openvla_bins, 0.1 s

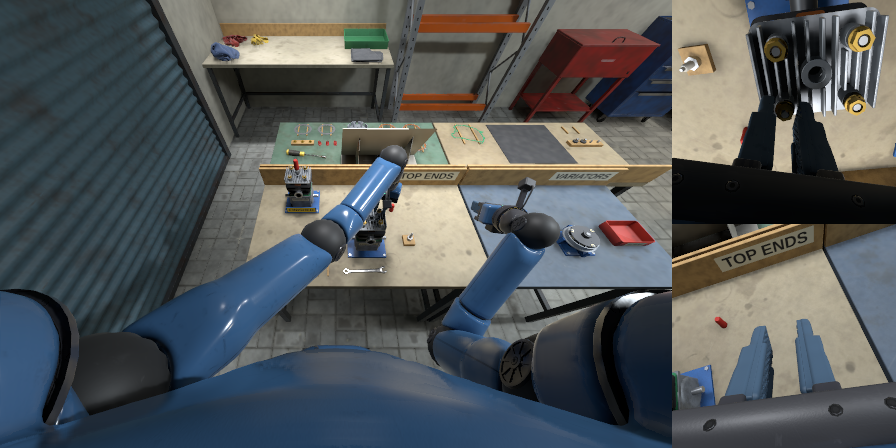R 436 -52 673, 12 -30 95, 99 13 -9, 24. L 160 -56 809, 0 56 83, -95 -25 17, 19. Base. Head 0 56. Camera 852, 0 -56 -83

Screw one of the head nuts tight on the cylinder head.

128 128 128 128 128 128 65 128 128 128 128 103 92 52 128 128 128 128 128
